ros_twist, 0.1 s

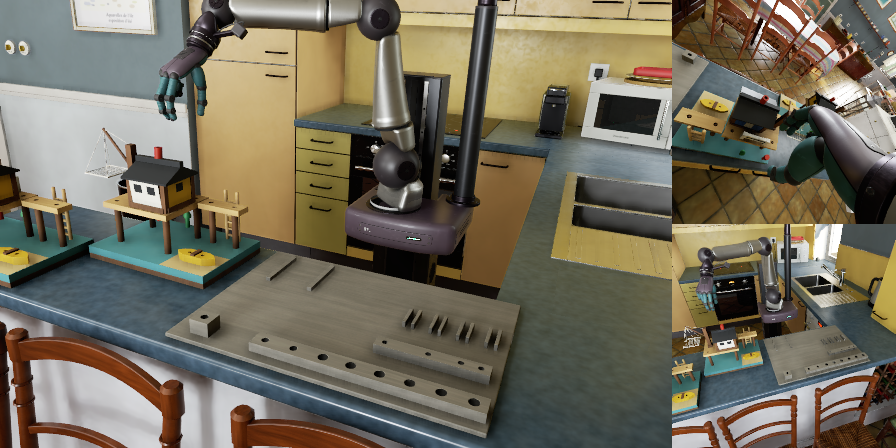R 375 -384 287, 0 0 -100, 96 -28 0, 60, tips 15 9 124, 24 84 126, 6 84 125, -10 40 66, -21 39 59. Base. Camera 1315 393 496, -85 -37 -36, -41 91 3

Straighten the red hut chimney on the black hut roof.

finished: true
